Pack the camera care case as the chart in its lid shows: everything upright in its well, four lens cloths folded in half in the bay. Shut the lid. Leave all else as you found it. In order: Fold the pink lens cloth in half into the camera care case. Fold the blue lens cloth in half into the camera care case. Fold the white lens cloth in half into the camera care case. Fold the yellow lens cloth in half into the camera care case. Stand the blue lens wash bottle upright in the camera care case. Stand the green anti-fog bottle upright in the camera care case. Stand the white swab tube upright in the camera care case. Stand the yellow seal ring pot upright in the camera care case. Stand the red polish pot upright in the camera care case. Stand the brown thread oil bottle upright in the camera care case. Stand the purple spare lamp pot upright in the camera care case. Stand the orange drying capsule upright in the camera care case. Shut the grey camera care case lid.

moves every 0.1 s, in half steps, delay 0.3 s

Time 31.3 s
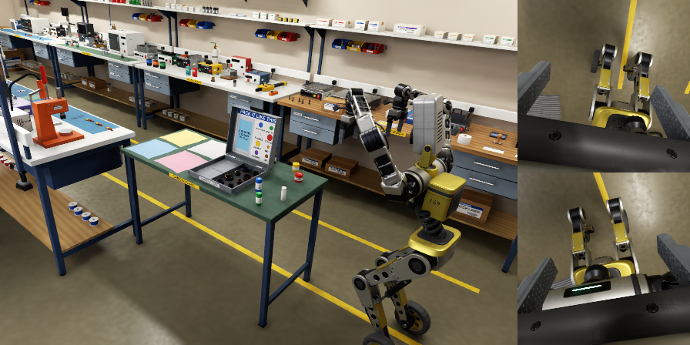C527 R677663692500600500573500569110e741632716 L613663660500600500572500569110e618634593

hold
B500500502
B500500507
B501500514
B502500521
B502500528
B502500534
L499500498 B503500540
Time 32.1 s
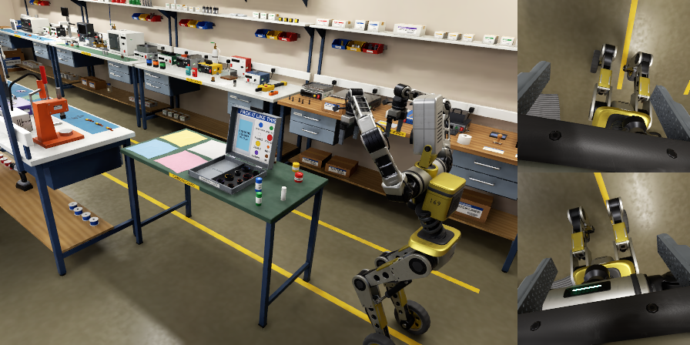C527 R676663692500600500572500570110e739632717 L612663658500600500571500570110e619634591

L499500498 B503500547
R497500499 B504500553
R499500498 B504500558
B504500562
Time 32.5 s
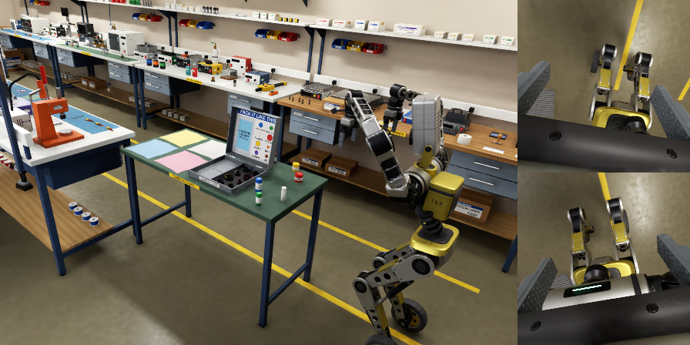C527 R669663688500600500564500577110e730632720 L609663648500600500564500577110e623634583

B504501567
B505501571
L499500498 B505500574
B505500577
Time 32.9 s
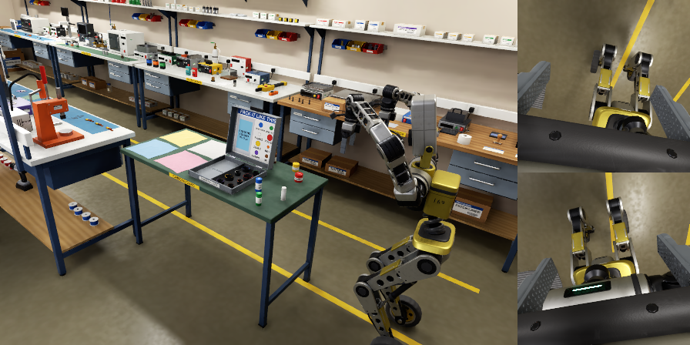C527 R658663682500600500549500587110e712631723 L606663632500600500549500587110e631635569

B506500580
R499500498 B506501582
B506501583
L502500499 B505500584
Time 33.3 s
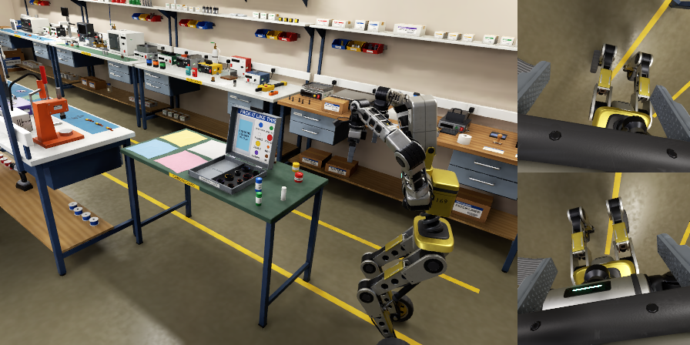C527 R646663671500600500529500596110e690632723 L607663610500600500529500596110e645635555

B505500584
B506500584
B506501582
B506501581
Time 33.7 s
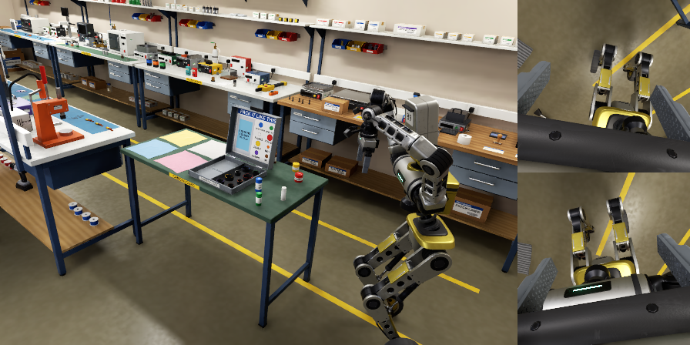C527 R637663657500600500507500600110e665631716 L612663589500600500507500600110e664635542

B505500579
B505500576
B505500572
B505501568
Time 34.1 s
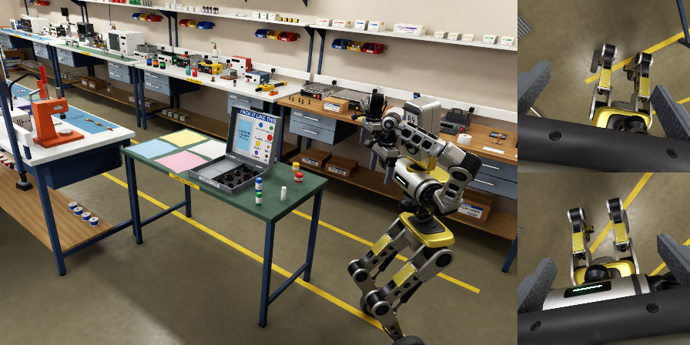C527 R630663637500600500479500598110e643631704 L625663565500600500479500598110e685635535

B504500564
B504500560
B504500555
L498500501 B503500549
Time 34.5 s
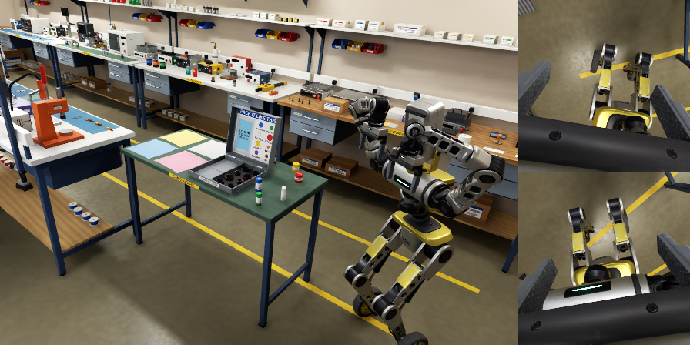C527 R629663621500600500458500591110e627631689 L640663550500600500457500590110e705635534

R500500500 B503500543
B503500537
B502500530
R498500501 B501500523
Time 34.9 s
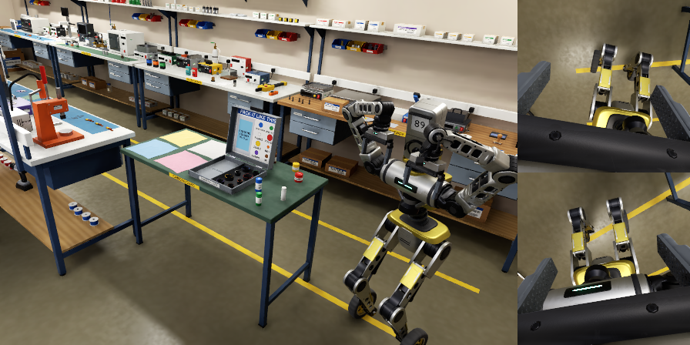C527 R630663609500600500443500582110e617631675 L653663540500600500443500582110e720635536

B501500517
L498500501 B501500510
B501500504
L498500501 B505500500
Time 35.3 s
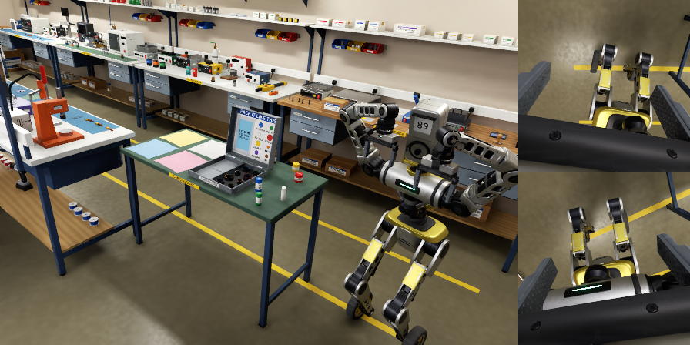C527 R632663602500600500435500576110e612632667 L661663536500600500435500576110e728635538

B512500500
B521500500
B529500500
B536500500
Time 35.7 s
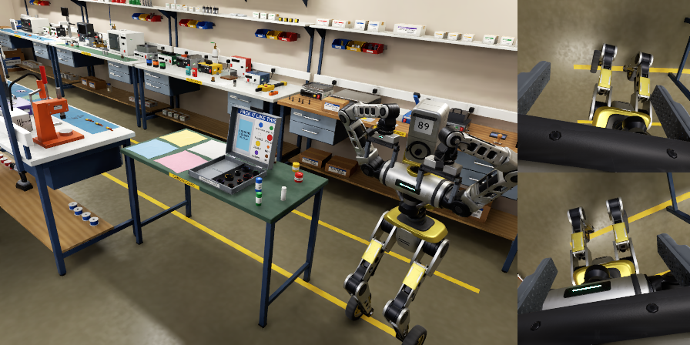C527 R632663601500600500434500575110e610632665 L662663535500600500434500575110e729634538

B542500501
B548500501
B554500500
B559500500
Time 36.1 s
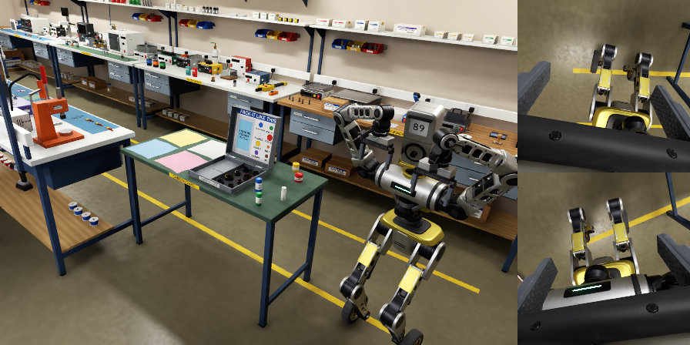C527 R623663593500600500434500575110e602632657 L653663527500600500434500575110e720634530

B563500500
R500500500 B566500501
B569500501
B570500500
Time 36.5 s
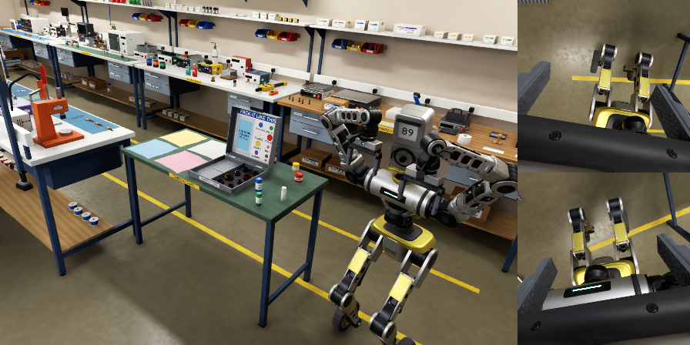C527 R608663580500600500434500575110e584632642 L638663514500600500434500575110e703634515

B571500500
B570501500
B569501501
B568500501
